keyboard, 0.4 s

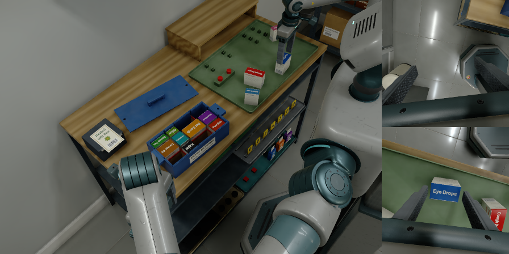R 329 1001 1135, 1 100 -1, -58 0 -81, 78. L -140 815 324, 0 100 0, 39 0 92, 128. Base. Camera 1087, -6 79 61, 100 8 0

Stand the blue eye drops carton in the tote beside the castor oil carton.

R> a1 f5 x6
